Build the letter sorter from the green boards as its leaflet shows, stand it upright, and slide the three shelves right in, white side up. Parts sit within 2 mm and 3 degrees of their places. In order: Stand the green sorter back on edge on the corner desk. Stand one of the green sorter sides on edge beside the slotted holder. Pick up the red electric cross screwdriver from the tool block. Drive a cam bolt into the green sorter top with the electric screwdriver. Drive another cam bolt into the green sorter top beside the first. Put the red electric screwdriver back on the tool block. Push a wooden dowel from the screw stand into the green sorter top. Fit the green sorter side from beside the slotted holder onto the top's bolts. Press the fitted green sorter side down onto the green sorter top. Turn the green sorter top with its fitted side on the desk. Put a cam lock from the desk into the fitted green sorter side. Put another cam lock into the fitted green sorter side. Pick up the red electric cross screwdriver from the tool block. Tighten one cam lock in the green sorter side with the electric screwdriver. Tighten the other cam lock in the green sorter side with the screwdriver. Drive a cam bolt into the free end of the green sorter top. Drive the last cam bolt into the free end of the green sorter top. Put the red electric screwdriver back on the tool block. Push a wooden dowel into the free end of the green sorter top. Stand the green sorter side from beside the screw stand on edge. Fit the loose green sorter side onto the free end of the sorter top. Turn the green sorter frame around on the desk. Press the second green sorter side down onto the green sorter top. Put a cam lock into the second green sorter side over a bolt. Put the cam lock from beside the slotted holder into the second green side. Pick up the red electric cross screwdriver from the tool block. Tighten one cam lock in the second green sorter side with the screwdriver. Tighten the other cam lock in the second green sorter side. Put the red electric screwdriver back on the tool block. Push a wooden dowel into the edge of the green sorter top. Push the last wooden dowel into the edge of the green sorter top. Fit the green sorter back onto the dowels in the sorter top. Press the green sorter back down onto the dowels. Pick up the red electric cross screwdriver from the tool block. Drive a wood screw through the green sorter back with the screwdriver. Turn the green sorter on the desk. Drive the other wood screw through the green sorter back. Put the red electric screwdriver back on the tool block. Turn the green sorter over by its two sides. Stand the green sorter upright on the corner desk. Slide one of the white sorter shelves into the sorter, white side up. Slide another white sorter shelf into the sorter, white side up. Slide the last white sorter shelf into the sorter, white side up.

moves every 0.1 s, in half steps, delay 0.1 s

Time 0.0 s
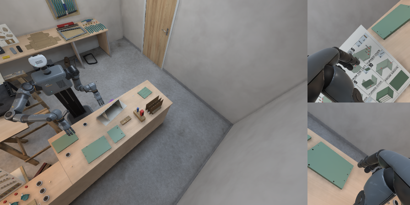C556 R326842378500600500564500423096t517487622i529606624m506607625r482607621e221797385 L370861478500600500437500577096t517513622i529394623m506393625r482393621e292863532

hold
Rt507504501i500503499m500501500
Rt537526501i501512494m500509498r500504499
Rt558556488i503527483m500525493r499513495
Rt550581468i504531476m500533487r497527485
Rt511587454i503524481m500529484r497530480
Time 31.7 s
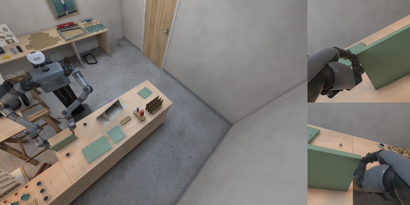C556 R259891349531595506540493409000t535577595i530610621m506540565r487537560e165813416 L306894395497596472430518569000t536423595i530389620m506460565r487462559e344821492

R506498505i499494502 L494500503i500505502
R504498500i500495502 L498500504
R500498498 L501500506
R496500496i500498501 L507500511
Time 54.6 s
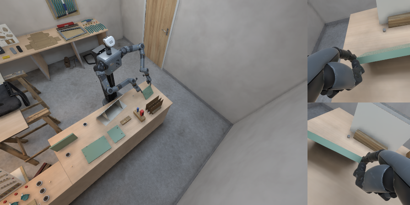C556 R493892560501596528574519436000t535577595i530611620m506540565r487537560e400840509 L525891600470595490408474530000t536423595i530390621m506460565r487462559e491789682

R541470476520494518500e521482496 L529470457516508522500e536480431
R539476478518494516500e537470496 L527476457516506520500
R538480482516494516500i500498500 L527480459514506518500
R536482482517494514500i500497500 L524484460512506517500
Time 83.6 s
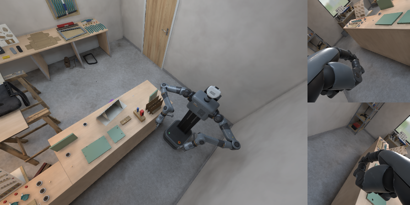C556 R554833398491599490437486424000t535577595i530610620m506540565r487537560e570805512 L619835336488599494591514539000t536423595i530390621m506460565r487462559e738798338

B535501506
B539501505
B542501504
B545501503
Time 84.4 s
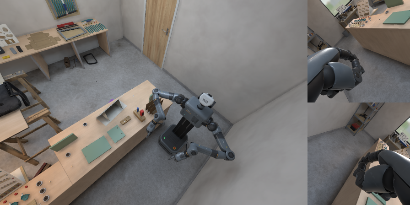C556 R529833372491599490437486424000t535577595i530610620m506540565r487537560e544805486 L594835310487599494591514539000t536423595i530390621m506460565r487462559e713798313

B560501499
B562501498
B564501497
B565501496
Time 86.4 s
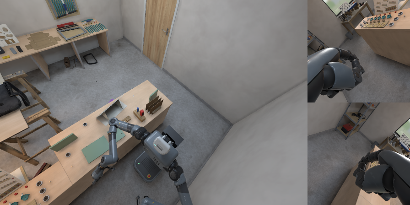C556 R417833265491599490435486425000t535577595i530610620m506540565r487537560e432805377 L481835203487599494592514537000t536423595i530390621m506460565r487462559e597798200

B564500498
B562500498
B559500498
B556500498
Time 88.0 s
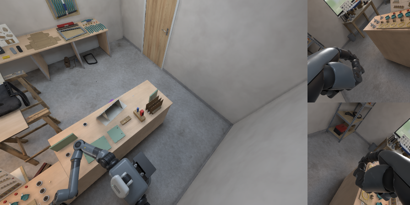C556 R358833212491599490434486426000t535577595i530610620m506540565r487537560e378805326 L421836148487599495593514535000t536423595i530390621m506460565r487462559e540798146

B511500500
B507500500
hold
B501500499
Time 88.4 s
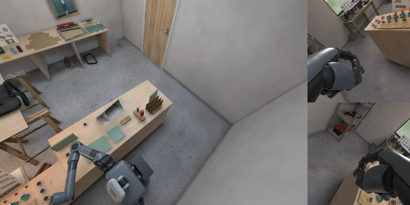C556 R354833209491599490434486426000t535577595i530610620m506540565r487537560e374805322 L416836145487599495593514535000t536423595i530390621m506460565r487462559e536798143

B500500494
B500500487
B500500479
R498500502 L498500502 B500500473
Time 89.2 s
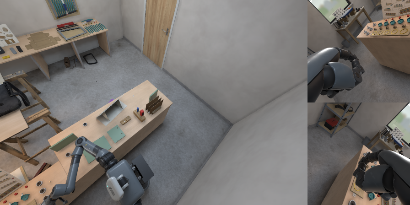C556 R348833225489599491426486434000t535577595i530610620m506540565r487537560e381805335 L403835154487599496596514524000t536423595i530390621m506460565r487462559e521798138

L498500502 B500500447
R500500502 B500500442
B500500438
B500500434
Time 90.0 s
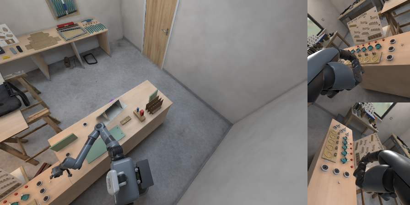C556 R343833280487599496407486466000t535577595i530610620m506540565r487537560e414805371 L368836194486599501598514488000t536423595i530390621m506460565r487462559e472798136

B500500418
B500500417
B500500416
B500500415
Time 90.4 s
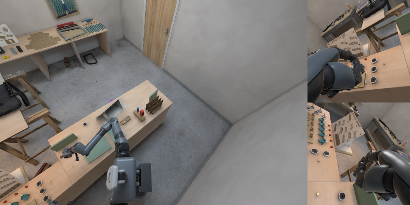C556 R351833316486599499401486490000t535577595i530610620m506540565r487537560e442805387 L354835227487599504592514464000t536423595i530390621m506460565r487462559e441798145

B500500416
B500500415
B500500416
B500500416
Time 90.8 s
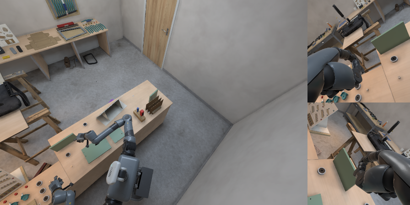C556 R371833354487599503403486518000t535577595i530610620m506540565r487537560e483805396 L349835268489599508578514439000t536423595i530390621m506460565r487462559e405798167

B500500418
B500500421
B500500423
B500500426
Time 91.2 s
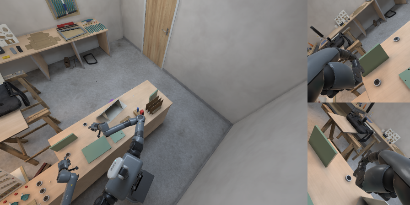C556 R393833378487599506409486539000t535577595i530610620m506540565r487537560e507805396 L353835299491599510563514424000t536423595i530390621m506460565r487462559e388798185

L500500498 B500500429
B500500433
B500500438
B500500442
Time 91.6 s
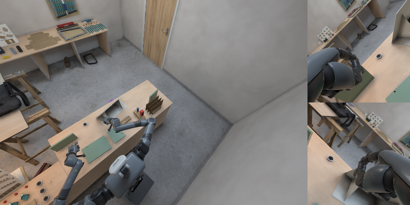C556 R420833397489599508420486558000t535577595i530610620m506540565r487537560e535805389 L363835328493599512545514412000t536423595i530390621m506460565r487462559e373798209

B500500447
R498500500 B501500452
B501500457
R498500500 L498500498 B500500462
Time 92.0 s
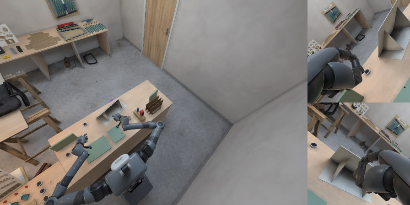C556 R443833407490599510430486570000t535577595i530610620m506540565r487537560e555805380 L375835348495599513530514405000t536423595i530390621m506460565r487462559e365798230

L498500498 B499500468
B500500474
B500500480
R498498500 B500500486
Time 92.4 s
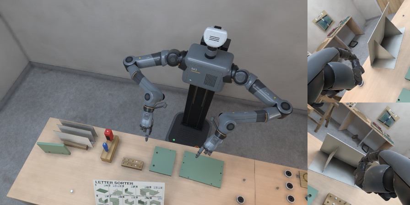C556 R488820410495599487469486406000t535577595i530610620m506540565r487537560e461792523 L571822377491599490570514570000t536423595i530390621m506460565r487462559e680785422

R503500497 L501502498 B500500493
L503500500
hold
hold
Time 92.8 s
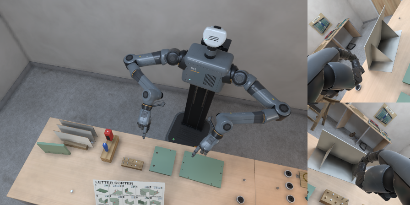C556 R486820412495599487468486406000t535577595i530610620m506540565r487537560e461792524 L569823377491599490572514568000t536423595i530390621m506460565r487462559e679785421

L500500500
hold
hold
hold
Rt500496505m500500502
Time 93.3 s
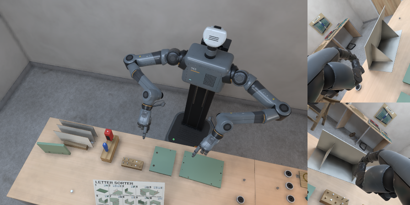C556 R486820412495599487468486406000t535577595i530610620m506540565r487537560e461792524 L569823377490599490572514568000t536423595i530390621m506460565r487462559e679785421

Rt498478519i500499501m500500519r500498510
Rt491445531i500497503m500520548r500505538
Rt487429524m500549555r498536559
Rt485435508i500497502m500560538r495562549
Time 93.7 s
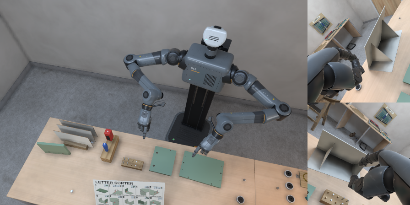C556 R486820412495599487468486406018t531543621i529609622m506546601r488536586e461792524 L569823377490599490572514568000t536423595i530390621m506460565r487462559e679785421

Rt489458497m500543512r495563522
Rm500525500
Rr498516498
Rt499497499m500507499
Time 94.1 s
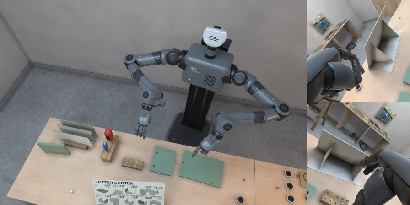C556 R486820412495599487468486406096t517489623i529607623m506603625r482603622e461792524 L569823377490599490572514568000t536423595i530390621m506460565r487462559e679785421

hold
Rm500501500
Rt500501501i500498501m500498500r500499500
R487504503500508500500t500507502i499493501m500492500r501493500
R469512506501520498500t500512502i499489501m500488500r501489500
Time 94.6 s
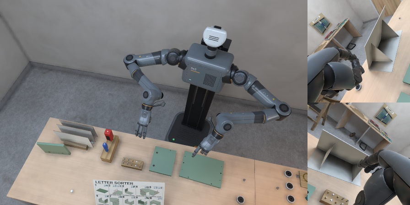C556 R485821412495599487465486407096t517489622i529603624m506604624r482604622e461792524 L569823377490599490572514568000t536423595i530390621m506460565r487462559e679785421

R449522512501534496500t500514501i499488500m500488500r501490499
R429530516501546496500i499489500m500488500r501490499
R417534519503554497500i499494500m500495500r500496500
R414534519504558495500i500497500m500496500r500495500
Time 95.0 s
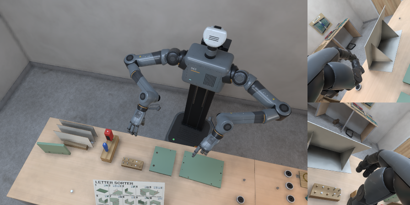C556 R471827415494599490437489423069t517504625i527589625m506590624r483591621e461795526 L569823377490599490572514568000t536423595i530390621m506460565r487462559e679785421

R412536518504558495500t500500498m500499500
R411536517504558495500t500504501i500494500m500496500e503512484
R411536520504560495500t500501500i500499500m500499500e503512481
R411534520503558497500t500501500i500501500
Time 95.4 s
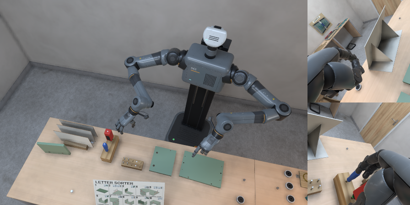C556 R451834419496600495409494458064t517506624i527585625m506587625r484589621e462798523 L569823377490599490572514568000t536423595i530390621m506460565r487462559e679785421

R411536520503558497500
R411536520504558495500
R415536518504556495500
R422532516503552497500
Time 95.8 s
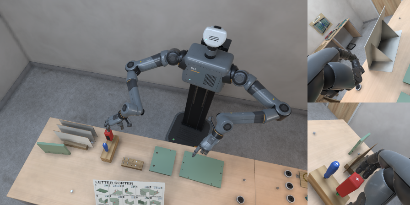C556 R434841423499600498400498496066t517505624i527588625m506588624r484589621e463801518 L569823377490599490572514568000t536423595i530390621m506460565r487462559e679785421

R440524513501540498500
R461516509503526500500
R481508505502514501500
R493500502
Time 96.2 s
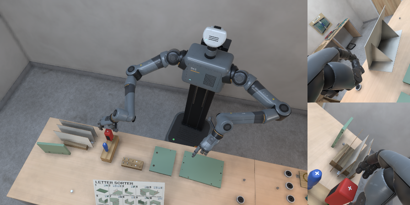C556 R422846425500600500403500523066t517505624i527588625m506588624r484589621e465804509 L569823377490599490572514568000t536423595i530390621m506460565r487462559e679785421

R500498500500500500500
hold
hold
R500504497500492500500e496492507
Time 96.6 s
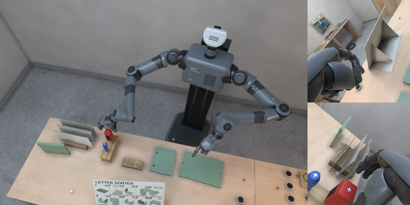C556 R422846425500600500403500523066t517505624i527588625m506588624r484589621e465804509 L569823377490599490572514568000t536423595i530390621m506460565r487462559e679785421

R497508495500482500500
R497520495500482500500
R497536495500486500500
R498552496498492499500
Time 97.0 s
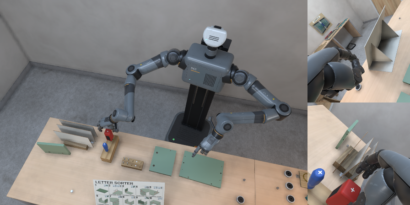C556 R421851424500600501401500512066t517505624i527588625m506588624r484589621e465804511 L569823377490599490572514568000t536423595i530390621m506460565r487462559e679785421

R500564500
R500568500
R502568501
R502554501
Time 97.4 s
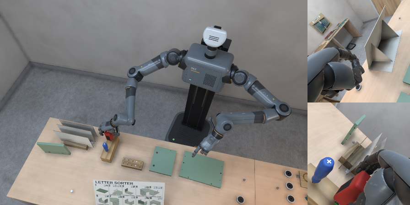C556 R421863424501600500401501511066t517505624i527588625m506588624r484589621e467808511 L569823377490599490572514568000t536423595i530390621m506460565r487462559e679785421

R502538501
R500520500
hold
hold
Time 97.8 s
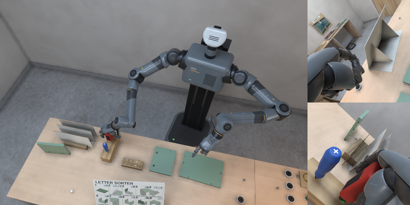C556 R421871424501600500401501511066t517505624i527588625m506588624r484589621e469811510 L569823377490599490572514568000t536423595i530390621m506460565r487462559e679785421

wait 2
R500500500
R500502500
R500504500
R500504500
R500504500
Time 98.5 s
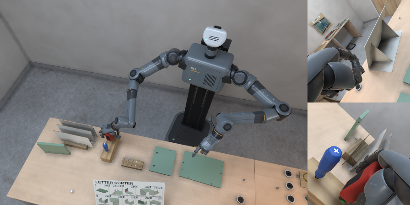C556 R421871424500600500401501511066t517505624i527588625m506588624r484589621e469812510 L569823377490599490572514568000t536423595i530390621m506460565r487462559e679785421

R502504501
R502504501
R500506500
R500506500
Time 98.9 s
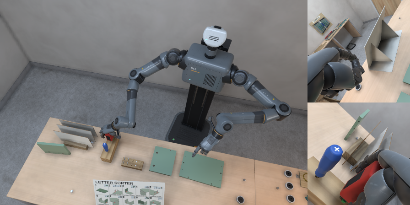C556 R421872424500600500401501511066t517505624i527588625m506588624r484589621e469812510 L569823377490599490572514568000t536423595i530390621m506460565r487462559e679785421

R500504500
R500506500
R500500500
hold
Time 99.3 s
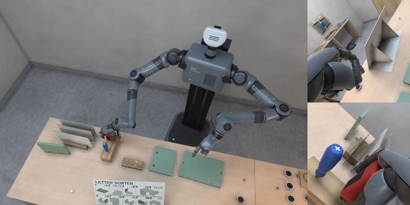C556 R421872424500600500401500511066t517505624i527588625m506588624r484589621e469812510 L569823377490599490572514568000t536423595i530390621m506460565r487462559e679785421

hold
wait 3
Ri500498500m500498500r500498500
Rt500504500i499494500m500495500r500495500
Rr500495500
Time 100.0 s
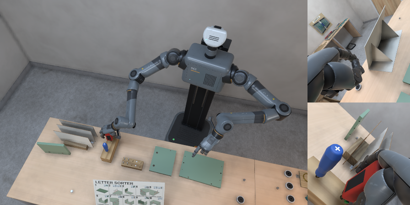C556 R421873424500600500401500511065t517505624i527587625m506587624r484587621e469812510 L569823377490599490572514568000t536423595i530390621m506460565r487462559e679785421

Ri499495500m500495500r500495500
Rt500498500i499495500m500495500r500495500
Ri500495500m500495500r500495500
Ri500495500m500495500r500495500
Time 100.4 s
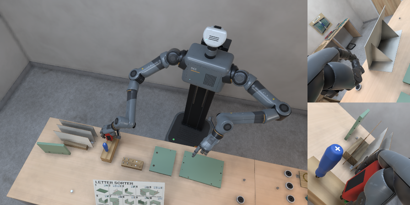C556 R421873424500600500401500511056t517508624i527581625m506581625r484582621e469812510 L569823377490599490572514568000t536423595i530390621m506460565r487462559e679785421

Ri500495500m500495500r500495500
Ri500495500m500498500r500495500
Ri500495500m500501500r500495500
R502500501t500515499i499493499m500496499r500495500
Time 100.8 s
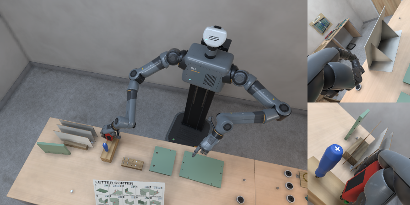C556 R421873424500600500401500511054t517506624i526575625m506577625r485575621e469812510 L569823377490599490572514568000t536423595i530390621m506460565r487462559e679785421

Rt502535494i499484496m500489497
Rt504549485i498473491m500484495
Rt503537488i498471490m500483495
Rt504540484i497465487m500477493r500497500
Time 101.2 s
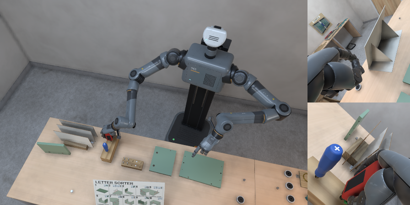C556 R421873424500600500401500511036t517522623i526573624m506575624r485571621e469812510 L569823377490599490572514568000t536423595i530390621m506460565r487462559e679785421

Rt505540484r501492500
Rt505541483m500477493
Rr500495500
hold
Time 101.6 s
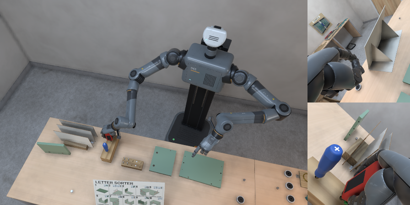C556 R421872424499600500401500511035t516521623i526572625m506574625r486566621e469812510 L569823377490599490572514568000t536423595i530390621m506460565r487462559e679785421

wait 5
R503500500
R503484500
R503464500
R500436500500498500500t506542483m500477492r500498500
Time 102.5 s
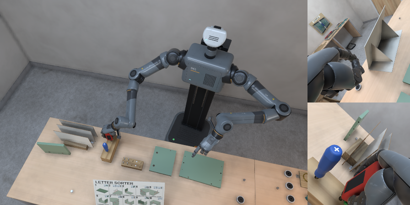C556 R421870424500600500401500511035t516520623i526571625m506574625r486566622e469811510 L569823377491599490572514568000t536423595i530390621m506460565r487462559e679785421

R501412498
R514416486501496498500
R533432470501490498500
R558464446498480499500e500492474
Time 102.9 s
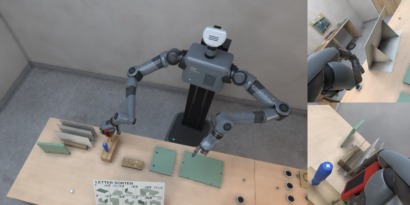C556 R424853421499600500400499506035t517520623i526571625m506573625r486565622e467807510 L569822377490599490572514568000t536423595i530390621m506460565r487462559e679785421

R574490426500474500500e509502464
R582504420501472498500e515508450
R585504420500470500500e519510448
R579502427498472499500e520508454
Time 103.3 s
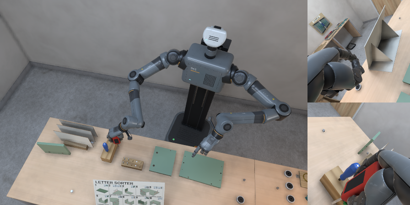C556 R442853404499600501401499485035t517520623i526571625m506573625r486565622e470808500 L569823377491599490572514568000t536423595i530390621m506460565r487462559e679785421

R571502434498476499500e521506455
R555502449500482500500e517502464
R537500468500488500500
R518498484498492499500
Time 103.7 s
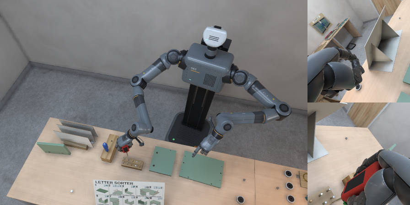C556 R453854394499600501404500472035t517520623i526571625m506573625r486565622e473809493 L569823377490599490572514568000t536423595i530390621m506460565r487462559e679785421

hold
hold
hold
hold
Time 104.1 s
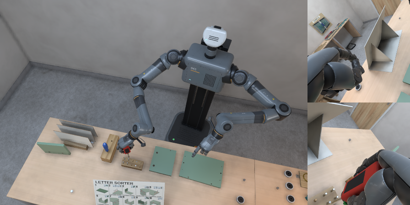C556 R454854392500600500405500469035t517520623i526571625m506573625r486565622e474809492 L569823377490599490572514568000t536423595i530390621m506460565r487462559e679785421

hold
R501504493502502504500
R502510488502502507500
R502514491501502506500t507543483r500499499
R501514496500500503500
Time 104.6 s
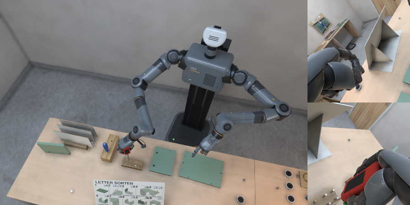C556 R454856391497600501405497470035t517520623i526571625m506573625r486565622e475810490 L569823377490599490572514568000t536423595i530390621m506460565r487462559e679785421

hold
hold
hold
hold
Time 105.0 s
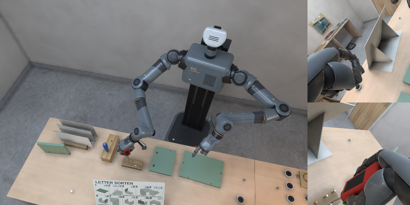C556 R454858390496600501405497470035t518520623i526571625m506572625r486565621e476810490 L569823377490599490572514568000t536423595i530390621m506460565r487462559e679785421

hold
hold
R502496501
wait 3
R501498506t504543483
R501500508
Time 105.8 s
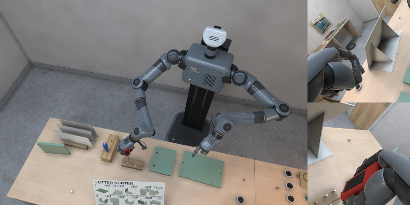C556 R454858391496600501405497470035t518520623i526571625m506572625r486565621e475810490 L569823377490599490572514568000t536423595i530390621m506460565r487462559e679785421

R501502506
R500504503
R500506500
R500506500
